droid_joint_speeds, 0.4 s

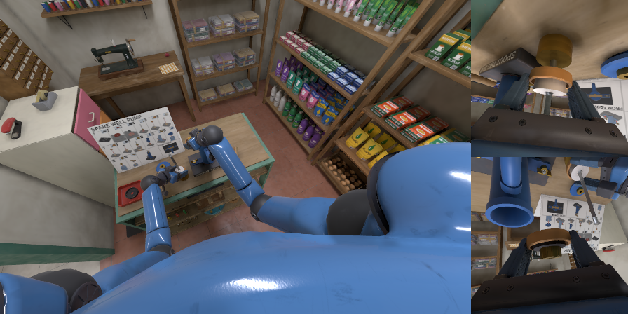R joints -26 18 105 8 -79 -10, 594 72 306, 56 43 -71, -61 79 0, 67. L joints 11 3 85 36 -60 -57, 577 194 91, 57 -41 -71, 58 81 0, 67. Torso joints 820. Base. Camera 98 -16 901, 51 -13 -85, -24 -97 0

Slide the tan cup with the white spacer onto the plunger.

[0.00, 0.00, 0.00, 0.00, 0.00, 0.00, 0.44, 0.00, 0.03, -0.24, 0.08, 0.17, -0.15, 0.44, 0.000, 0.000, 0.000, 0.000]
